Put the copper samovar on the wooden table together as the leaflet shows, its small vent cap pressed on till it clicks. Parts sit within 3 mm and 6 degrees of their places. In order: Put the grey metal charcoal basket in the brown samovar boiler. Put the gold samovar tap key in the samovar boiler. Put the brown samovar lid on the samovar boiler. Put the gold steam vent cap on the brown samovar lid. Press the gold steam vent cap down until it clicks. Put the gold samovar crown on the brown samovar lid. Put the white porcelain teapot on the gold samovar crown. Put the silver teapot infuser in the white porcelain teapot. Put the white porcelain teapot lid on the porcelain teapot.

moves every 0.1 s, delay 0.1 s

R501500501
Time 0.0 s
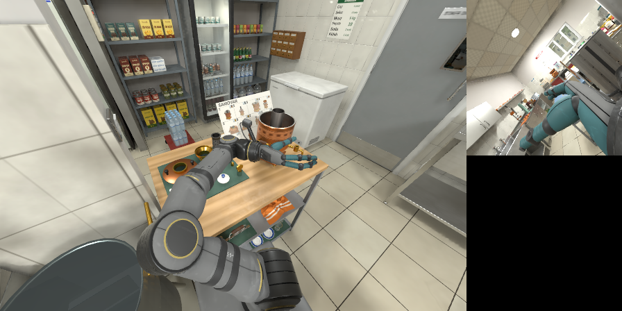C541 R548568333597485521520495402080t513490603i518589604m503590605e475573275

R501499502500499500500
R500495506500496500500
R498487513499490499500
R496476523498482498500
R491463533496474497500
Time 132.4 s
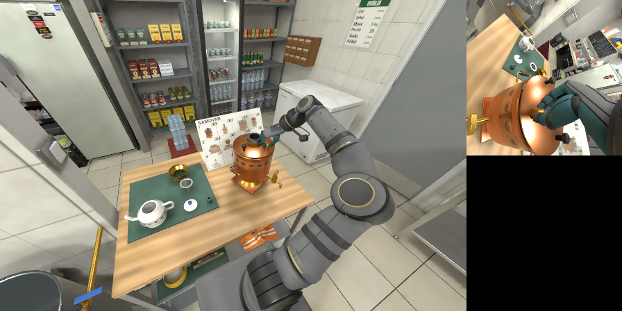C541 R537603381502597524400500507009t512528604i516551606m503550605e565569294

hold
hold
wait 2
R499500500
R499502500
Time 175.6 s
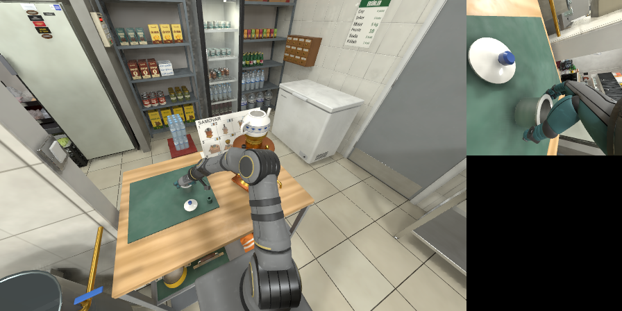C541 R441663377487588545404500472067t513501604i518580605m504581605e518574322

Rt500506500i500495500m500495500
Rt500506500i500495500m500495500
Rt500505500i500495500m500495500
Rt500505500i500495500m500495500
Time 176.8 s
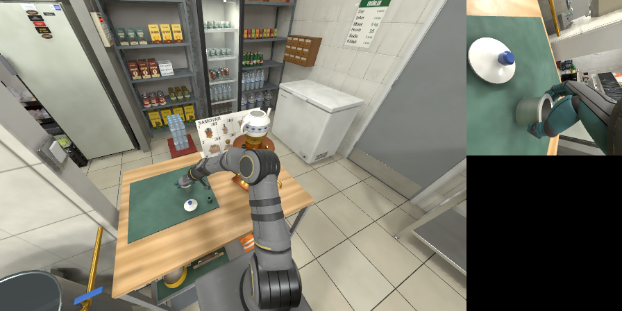C541 R441662377487588545404500472048t513511604i518571605m504572605e518574322

R500465500500507500500t501516498
R501450500500511500500i499488499
R502437500500515500500
R508429502500517500500
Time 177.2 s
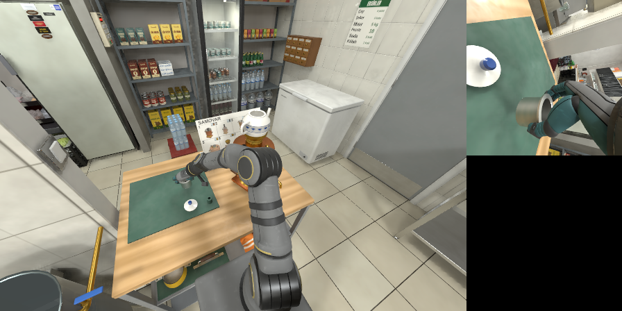C541 R442649377491588546402500480048t513510604i518571605m504572605e516566314

R516426503500519500500
R525427505500520500500
R532430506500520500500
R537432507500520500500
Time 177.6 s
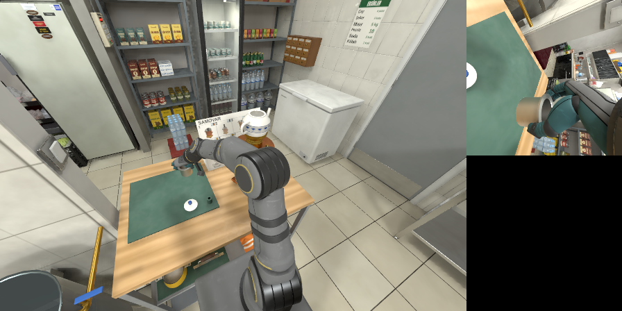C541 R446630378499588547400500498048t513510604i518571605m504572605e515558302

R541433508500519500500
R543434509500519500500
R543435509500519500500
R544436510500520500500
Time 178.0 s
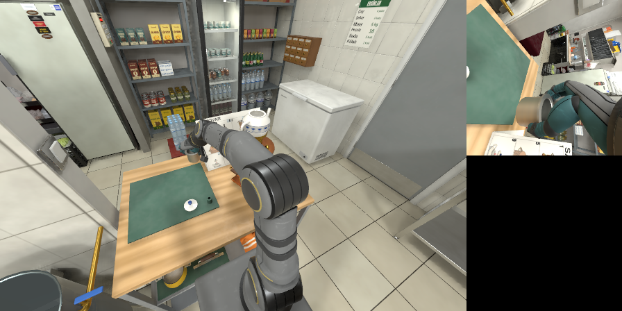C541 R460607380509588546402500520048t513510604i518571605m504572605e519552288

R544436510500520500500
R544436510500520500500
R544436509500519500500
R544437509500519500500
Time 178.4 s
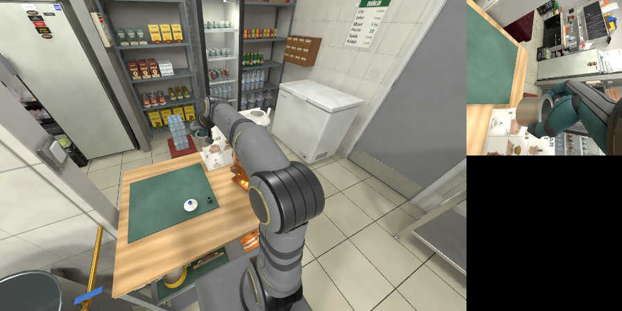C541 R474587383518588543408499540048t513510604i518571605m504572605e521551283

R545437509500519500500
R546437510500520499500
R547439511500520499500
R550442511500520499500
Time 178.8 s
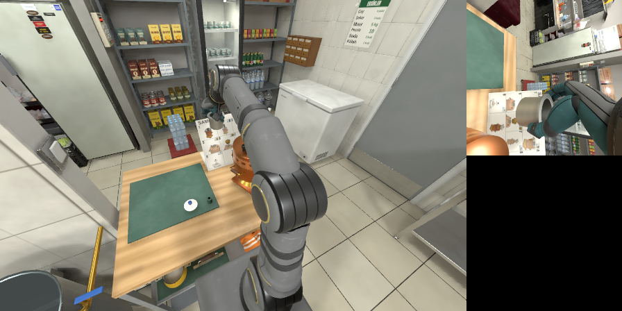C541 R488568386527588538418500558048t513510604i518571605m504572605e521551285

R555447512500521500500
R560456513500521500500
R564467514500521500500
R564482514500519500500
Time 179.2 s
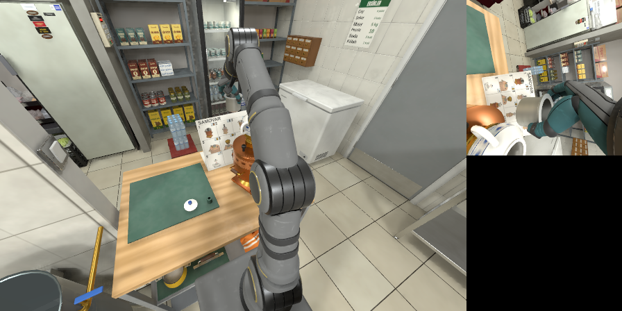C541 R506553389534589531433500574048t513510604i518571605m504572605e521553293

R559494512500517500500
R548505510500513500500
R533512507
R519515504
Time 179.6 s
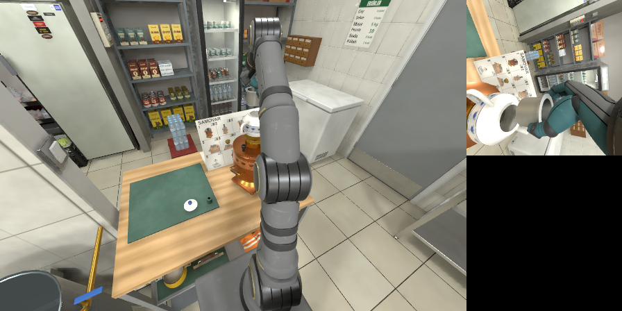C541 R522553393538589525445500584048t513510604i518571605m504572605e523554296

R509515502501502499500
R503511501
hold
R500503500500500500500
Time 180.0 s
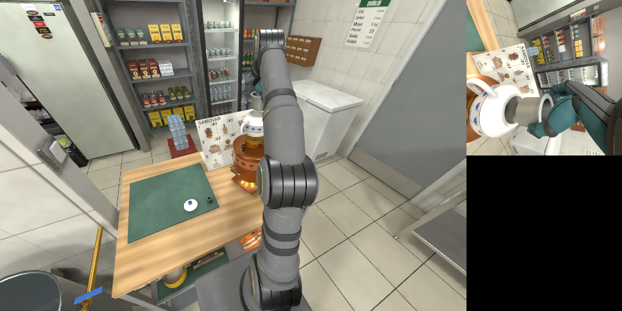C541 R524557393540588526447499585048t513510604i518571605m504572605e524553293

hold
hold
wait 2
R500503501
R500506500501500501500
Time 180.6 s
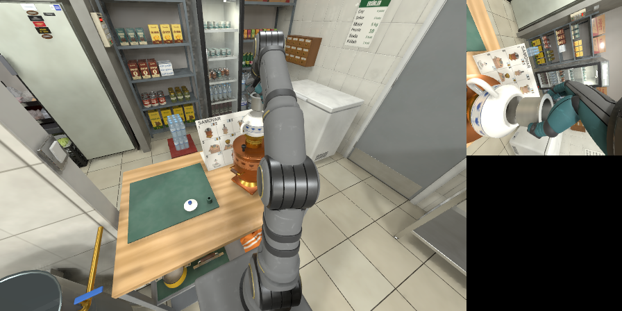C541 R524557393539588525447499585048t513510604i518571605m504572605e524553292

R500510500502500501500
R500511499503500501500
R500512499
R500511500
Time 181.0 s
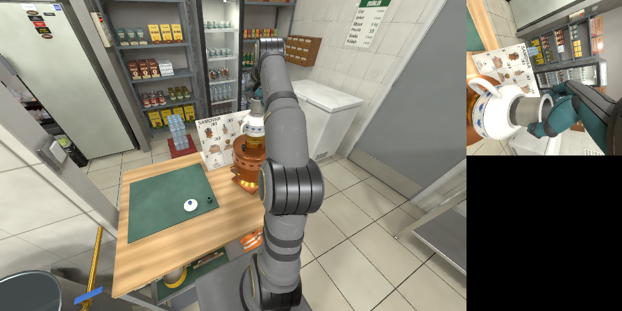C541 R524560393539588527447497585048t513510604i518571605m504572605e524552289

R500511500
R500509501
hold
hold
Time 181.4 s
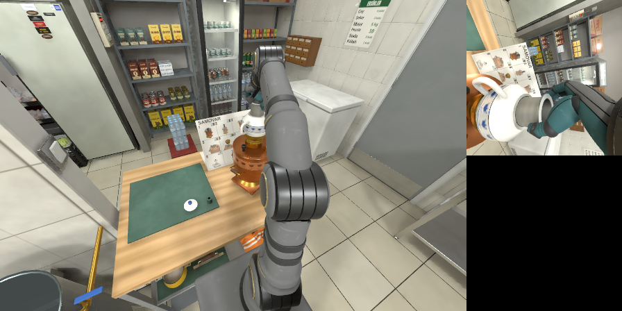C541 R524563393539588528447497585048t513510604i518571605m504572605e524551287

hold
hold
R500505500
R500509500
R500512500
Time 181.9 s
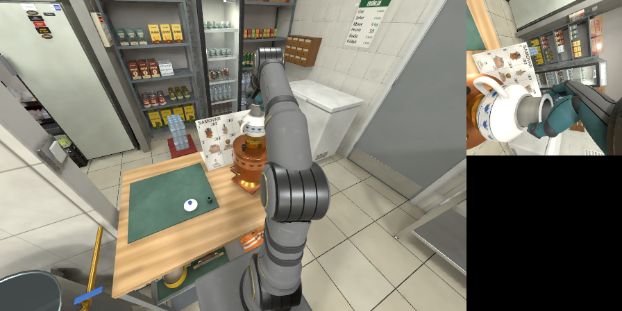C541 R524565393539588528447497585048t513510604i518571605m504572605e524551286

R500513501
R500512501
R500509501
R500506500
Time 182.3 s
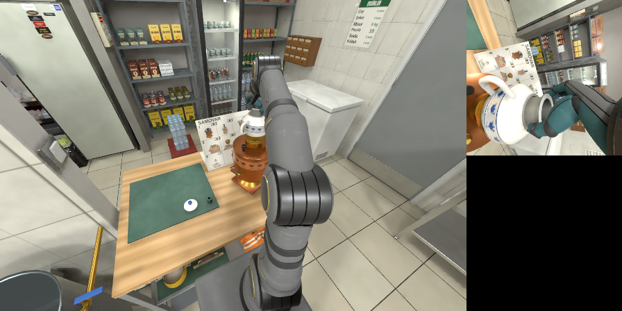C541 R524568393539588528447497585048t513510604i518571605m504572605e524551285

hold
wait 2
Rt501512499i500491500m500495500
Rt500504500i500497500m500498500
Rt500499500i500501500m500501500
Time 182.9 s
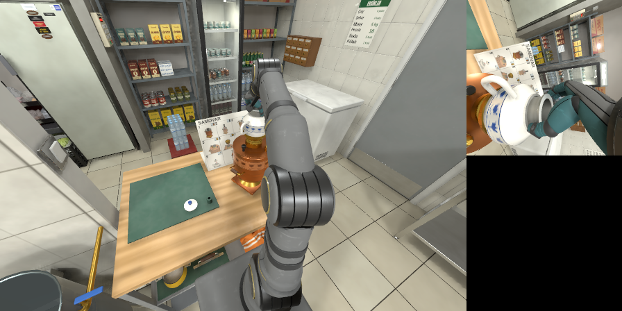C541 R524569393538588528447496585048t513510604i517571605m504572605e524551284

Rt500499500i500501500m500501500
Rt500498500i500502500m500502500
Rt500498500i500502500m500503500
Rt500493500i500506500m500506500
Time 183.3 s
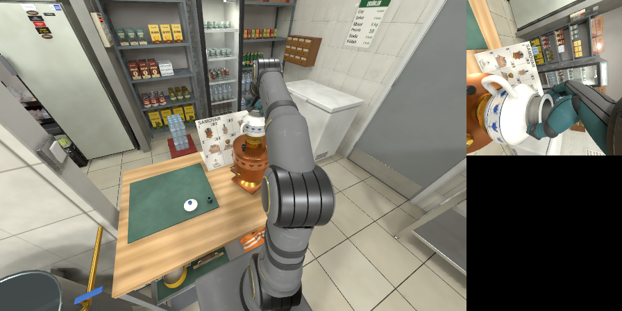C541 R524569393538588528447496585053t513508604i517573605m504574605e524551284

Rt500488500i500510500m500510500
Rt500486500i500510501m500513500
Rt500489499
Ri500504499m500504499
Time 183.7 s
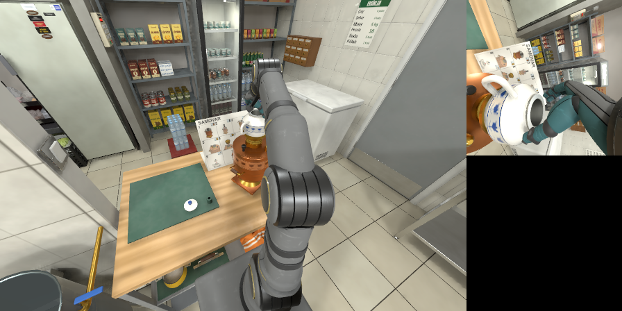C541 R524569393539588528447497585080t513493604i517585605m503587606e524551284

hold
R500499501i500502500
R500493501
R500486501
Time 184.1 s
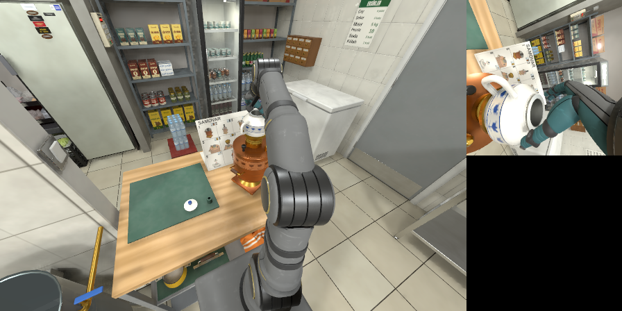C541 R524569393539588528447497585080t513491603i517588605m503588605e524551284

R498477500
R494473497
R480475489500499500500
R464480481
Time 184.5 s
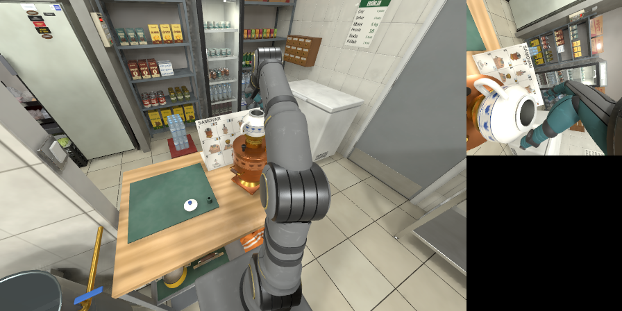C541 R522562392538588528447497585080t513491603i517587605m503588605e524551286

R448488472500498499500
R439495467500498499500
R435508465499497499500
R436519465
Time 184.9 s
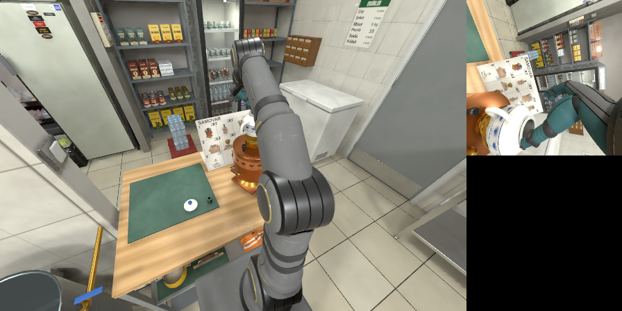C541 R505559383539588529445497583080t513491603i517587605m503588605e523550280

R440532467499497500500
R444542470500497499500
R450552473500497499500
R455559476500497499500
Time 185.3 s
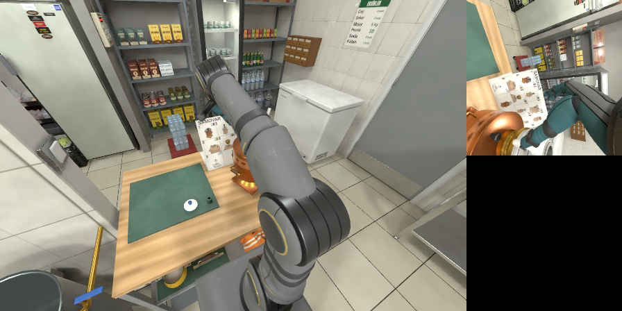C541 R488570373539587530443498582080t513491603i517587605m503588605e523550273

R460564478499497500500
R463566480499497500500
R465568481
R466568482500497500500
